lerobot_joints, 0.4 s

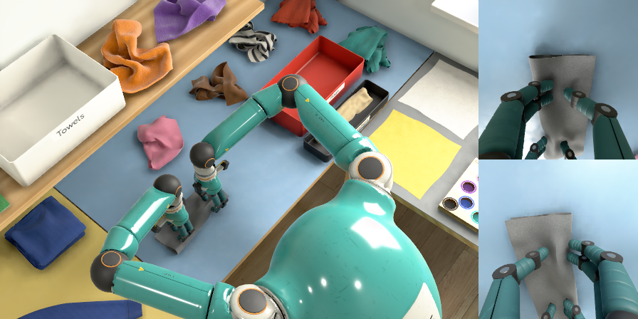R joints 118 46 -90 99 -86 75 79, 486 -37 20, -2 1 -100, -100 1 2, 29, tips 0 -24 145, 12 24 147, -12 20 147. L joints 117 55 -91 105 -87 74 75, 490 97 23, -1 0 -100, 100 0 -1, 15, tips 0 17 146, 12 -15 147, -12 -15 147. Torso joints 358. Base. Camera -251 590 1614, 40 -41 -82, -75 -65 -4
{"right_j1.pos": 117.6, "right_j2.pos": 45.6, "right_j3.pos": -90.2, "right_j4.pos": 99.3, "right_j5.pos": -85.7, "right_j6.pos": 74.9, "right_j7.pos": 78.6, "right_grip.pos": 23, "right_thumb_x.pos": 0.0, "right_thumb_y.pos": -24.1, "right_thumb_z.pos": 145.5, "right_index_x.pos": 11.5, "right_index_y.pos": 23.8, "right_index_z.pos": 146.9, "right_middle_x.pos": -11.5, "right_middle_y.pos": 20.3, "right_middle_z.pos": 146.8, "left_j1.pos": 116.8, "left_j2.pos": 55.2, "left_j3.pos": -91.2, "left_j4.pos": 105.2, "left_j5.pos": -86.9, "left_j6.pos": 73.7, "left_j7.pos": 74.6, "left_grip.pos": 12, "left_thumb_x.pos": 0.0, "left_thumb_y.pos": 16.7, "left_thumb_z.pos": 145.8, "left_index_x.pos": 11.5, "left_index_y.pos": -15.3, "left_index_z.pos": 146.7, "left_middle_x.pos": -11.5, "left_middle_y.pos": -15.3, "left_middle_z.pos": 146.8, "t1.pos": 358.4, "forward.pos": 0.0, "left.pos": 0.0, "turn_left.pos": 0.0}

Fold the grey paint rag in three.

{"right_j1.pos": 117.8, "right_j2.pos": 45.6, "right_j3.pos": -90.0, "right_j4.pos": 99.1, "right_j5.pos": -85.5, "right_j6.pos": 75.1, "right_j7.pos": 78.4, "right_grip.pos": 30, "right_thumb_x.pos": 0.0, "right_thumb_y.pos": -28.1, "right_thumb_z.pos": 145.5, "right_index_x.pos": 11.5, "right_index_y.pos": 26.8, "right_index_z.pos": 146.9, "right_middle_x.pos": -11.5, "right_middle_y.pos": 27.3, "right_middle_z.pos": 146.8, "left_j1.pos": 116.9, "left_j2.pos": 55.3, "left_j3.pos": -91.2, "left_j4.pos": 105.2, "left_j5.pos": -86.8, "left_j6.pos": 73.8, "left_j7.pos": 74.6, "left_grip.pos": 30, "left_thumb_x.pos": 0.0, "left_thumb_y.pos": 28.3, "left_thumb_z.pos": 145.9, "left_index_x.pos": 11.5, "left_index_y.pos": -26.9, "left_index_z.pos": 146.7, "left_middle_x.pos": -11.5, "left_middle_y.pos": -27.1, "left_middle_z.pos": 146.8, "t1.pos": 358.4, "forward.pos": -0.1, "left.pos": 0.1, "turn_left.pos": 0.0}
